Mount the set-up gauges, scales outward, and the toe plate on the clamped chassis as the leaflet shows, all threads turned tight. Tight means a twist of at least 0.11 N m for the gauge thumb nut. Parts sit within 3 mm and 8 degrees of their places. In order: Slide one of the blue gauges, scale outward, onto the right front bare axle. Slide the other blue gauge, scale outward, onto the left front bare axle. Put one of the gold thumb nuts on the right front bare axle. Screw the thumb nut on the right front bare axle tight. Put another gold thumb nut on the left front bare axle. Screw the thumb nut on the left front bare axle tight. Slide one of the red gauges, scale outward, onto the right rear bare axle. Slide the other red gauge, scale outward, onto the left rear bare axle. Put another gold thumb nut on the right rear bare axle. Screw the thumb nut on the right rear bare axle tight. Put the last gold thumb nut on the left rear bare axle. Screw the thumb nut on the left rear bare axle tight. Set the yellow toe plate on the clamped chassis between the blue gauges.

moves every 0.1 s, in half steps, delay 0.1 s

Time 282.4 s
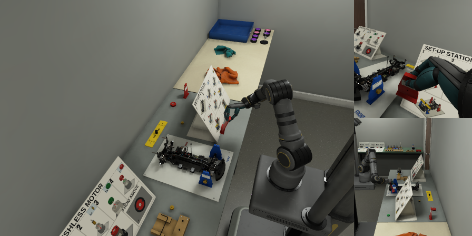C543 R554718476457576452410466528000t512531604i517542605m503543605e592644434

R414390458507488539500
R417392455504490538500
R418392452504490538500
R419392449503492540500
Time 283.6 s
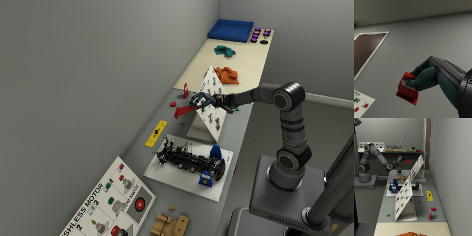C543 R503664442414519453468408521000t513531604i517542605m503542605e590634413

R427424437473534550500
R432428448468538546500
R440436462462542537500
R443444473459544530500
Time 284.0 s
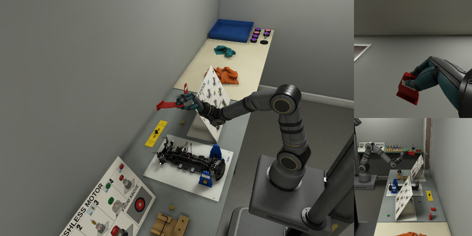C543 R489650432405485472503408540000t512531604i517542605m503543605e586634409

R450456488456546523500
R452468496451546514500
R456484505450546506500
R459496510446544499500
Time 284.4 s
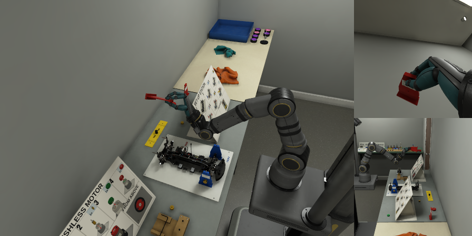C543 R480642430405470505527424559000t512531604i517542605m503543604e581636406

R459510517446542492500
R459522517445538486500
R461536516446534479500
R465548514446530474500e463520506
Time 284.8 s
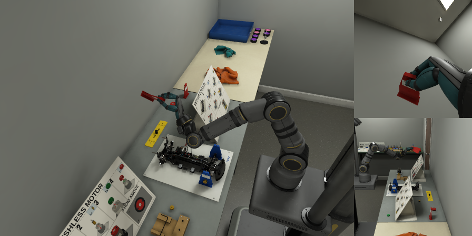C543 R473645433409482537541444572000t512531604i517542605m503543604e575638405

R467564511447526472500
R470582507450522473500
R472602502454516473500
R477620498459512473500
